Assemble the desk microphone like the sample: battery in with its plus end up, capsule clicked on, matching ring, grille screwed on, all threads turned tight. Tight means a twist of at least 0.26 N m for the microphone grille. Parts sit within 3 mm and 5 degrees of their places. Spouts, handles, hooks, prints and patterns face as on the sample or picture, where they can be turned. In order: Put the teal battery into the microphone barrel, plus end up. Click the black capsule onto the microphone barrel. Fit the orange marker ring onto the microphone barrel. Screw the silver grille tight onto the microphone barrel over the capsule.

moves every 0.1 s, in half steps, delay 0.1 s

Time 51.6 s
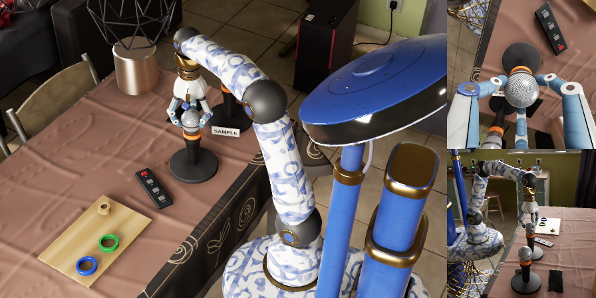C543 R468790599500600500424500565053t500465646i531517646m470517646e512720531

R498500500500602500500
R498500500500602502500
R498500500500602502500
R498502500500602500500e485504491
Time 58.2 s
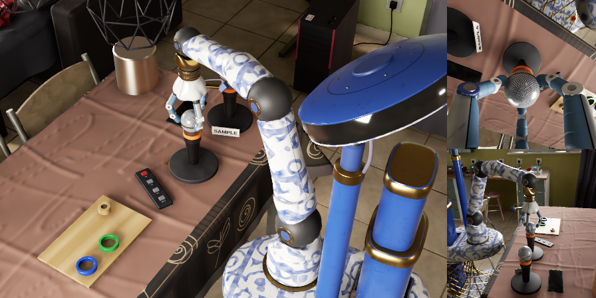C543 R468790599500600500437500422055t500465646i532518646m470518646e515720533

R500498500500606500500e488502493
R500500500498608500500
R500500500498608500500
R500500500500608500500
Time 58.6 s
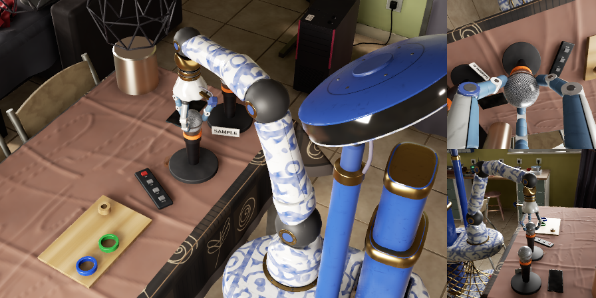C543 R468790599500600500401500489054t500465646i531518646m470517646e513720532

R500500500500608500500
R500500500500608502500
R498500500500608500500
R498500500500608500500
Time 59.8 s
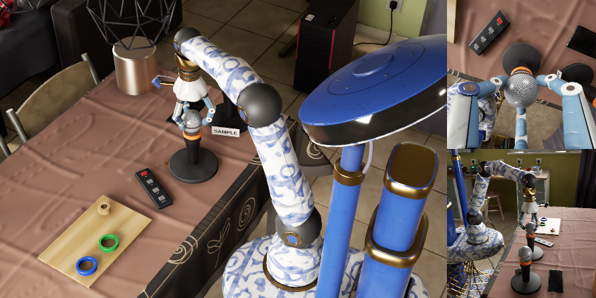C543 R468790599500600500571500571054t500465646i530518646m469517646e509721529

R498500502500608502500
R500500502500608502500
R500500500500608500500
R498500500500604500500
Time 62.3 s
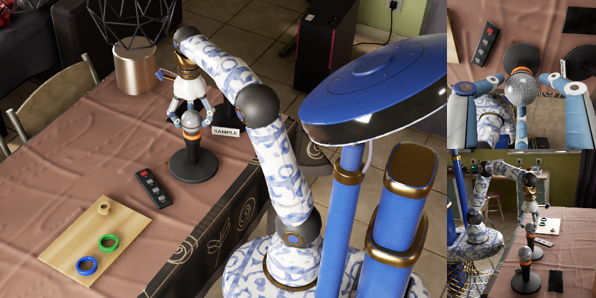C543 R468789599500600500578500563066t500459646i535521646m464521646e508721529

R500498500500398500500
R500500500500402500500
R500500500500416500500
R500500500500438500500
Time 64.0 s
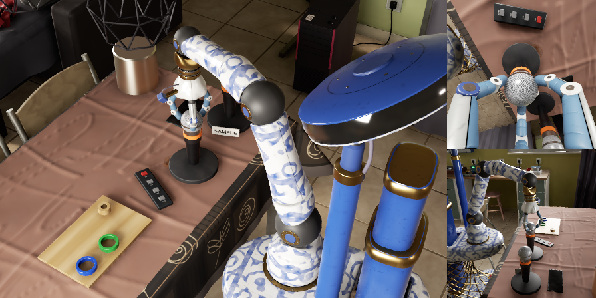C543 R468790599500600500486500599053t500465646i530517646m470518646e511720530

R500522500500528500500i460478474m539476475
R500528502500538500500i459478474
R498530502500558500500i460478475
R498530502498576498500e482506495
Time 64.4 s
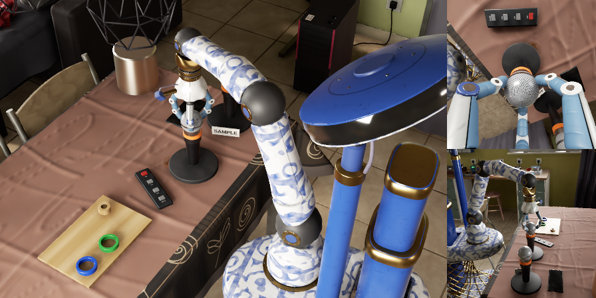C543 R468790599499600500507500600052t500467645i530516645m472519645e511720530

R498528502498584498500e480508495
R498528502498586498500
R498528502498582498500
R498528502498572498500
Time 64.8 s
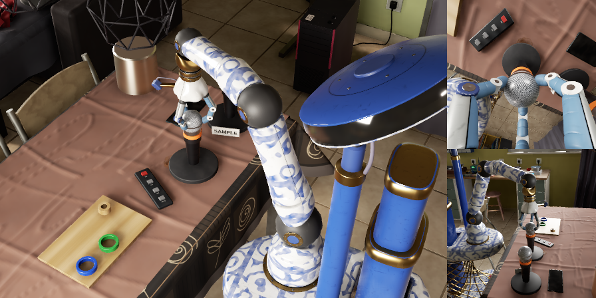C543 R468790599499600500556500583052t500467645i531515645m473519644e509721529

R496528502500544498500
hold
R496526504498504498500
hold
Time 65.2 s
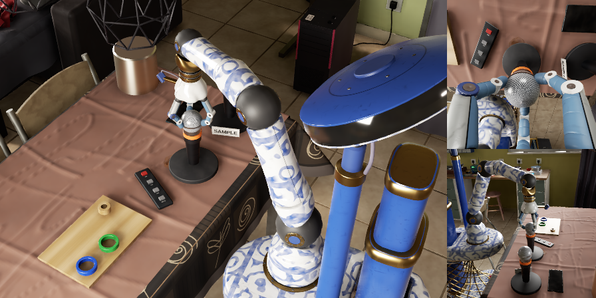C543 R468791598499600501584500554052t500467645i533513644m475522643e508721528

R498526504498504498500
R498528502498514498500
R500528498498524498500
R500528498498528498500
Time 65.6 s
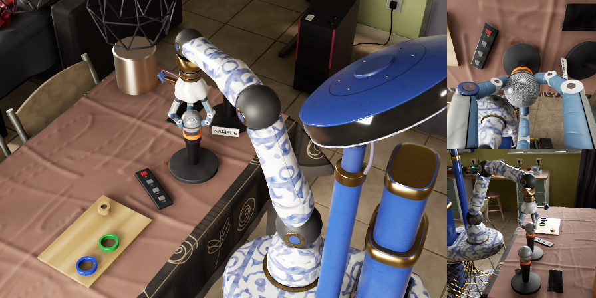C543 R468791598499600501586500550052t500467645i533512644m476522643e508721528

R500526498498530498500t500532485m532472479
R498526498496530498500
R498526498496528498500
R498526500496518496500
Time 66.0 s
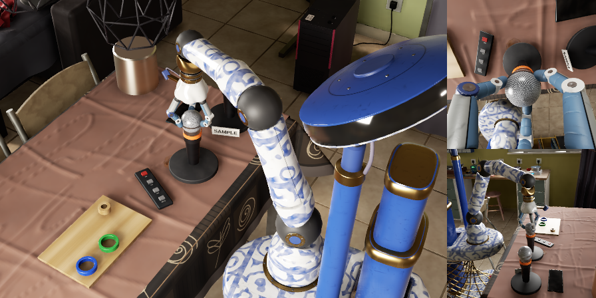C543 R468791598498600501595501533052t500467644i537509644m481524642e509720527

R498526500496508496500
hold
hold
Rt500517494i474490492m516486492
R500524500496506498500t500501500i499500501m501500500
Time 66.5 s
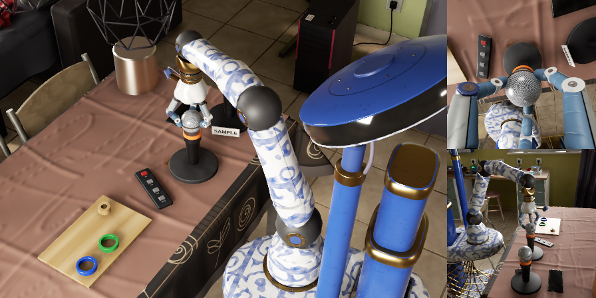C543 R468791597499600501596501526052t500467644i538508644m482525642e509720526

R500520500t500499500i500500501m499500500
R500514502t500498500i499501501m498500501
R500498500t500498500i500501500m498500501
R500488500t500498500i501501500m498500501
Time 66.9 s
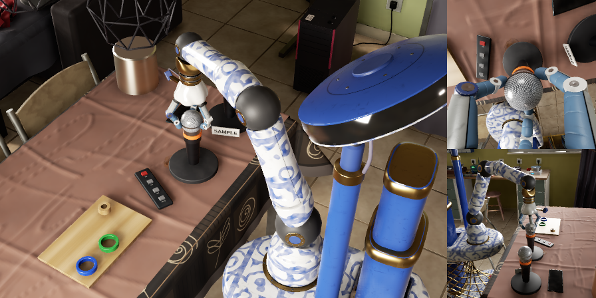C543 R468793597499600500597501524057t500465645i541509645m481527642e508721527

R500488500t500490501i505507500m485501502
R500490500t500485502i508516501m478502503
R502484500t500485502m479502503
R502470500i502510501m485500502
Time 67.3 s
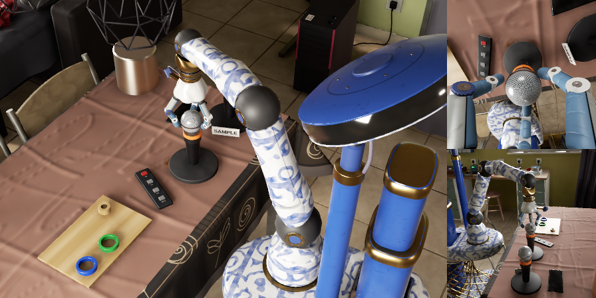C543 R468790597500600500597501524067t500459645i543513645m474527644e508720527

R500448500t500496500
R502432498i499502501
R513432485m498499500
R524444471
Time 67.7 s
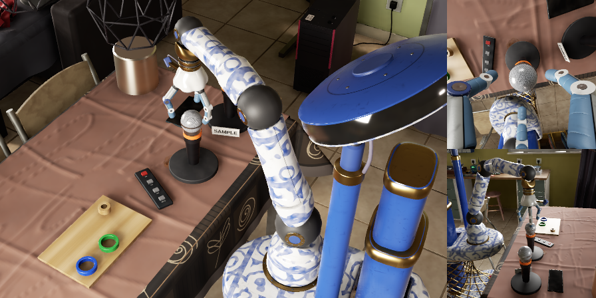C543 R468779597499600500597501524090t500447647i547526646m455527647e509720527

R526464468
R519484475
R509494485
hold
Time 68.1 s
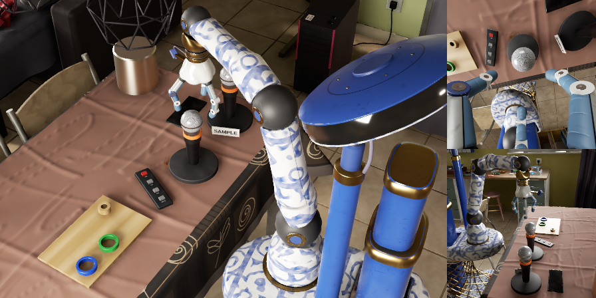C543 R473771591499600500597501524091t500447647i547527647m454527647e518717523

hold
hold
hold
hold
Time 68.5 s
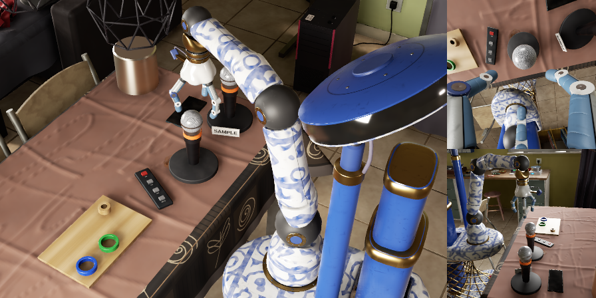C543 R473770591500600500597500524091t500447647i547527647m454527647e518717523

hold
hold
hold
hold
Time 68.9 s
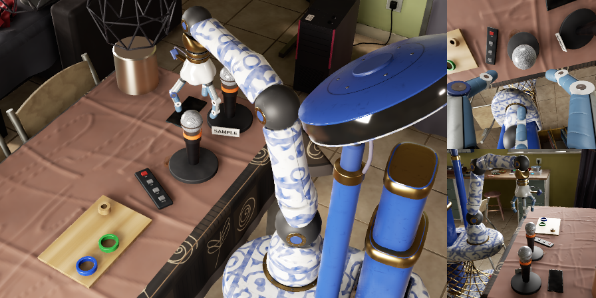C543 R473770591500600500597500524091t500447647i547527647m454527647e518717523

hold
hold
hold
hold
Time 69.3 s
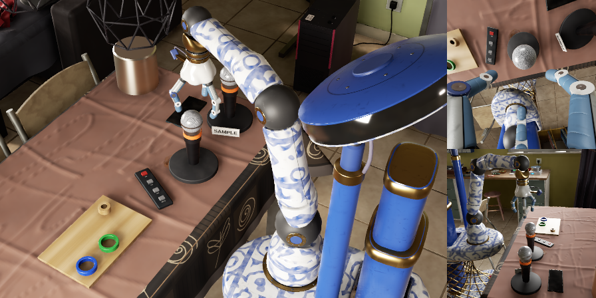C543 R473770591500600500597500524091t500447647i547527647m454527647e518717523

done
